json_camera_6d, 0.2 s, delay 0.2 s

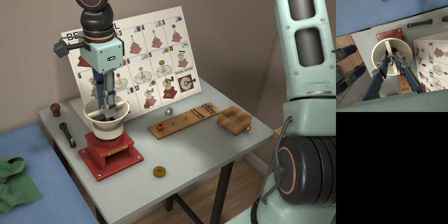R -151 -16 815, -3 79 62, -60 -51 62, 25. Base. Camera 679, 5 -78 -62
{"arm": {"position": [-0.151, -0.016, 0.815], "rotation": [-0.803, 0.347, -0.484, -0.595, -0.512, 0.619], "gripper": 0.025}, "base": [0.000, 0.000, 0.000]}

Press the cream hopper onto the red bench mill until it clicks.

{"arm": {"position": [-0.151, -0.008, 0.822], "rotation": [-0.803, 0.346, -0.485, -0.595, -0.513, 0.619], "gripper": 0.015}, "base": [0.000, 0.000, 0.000]}
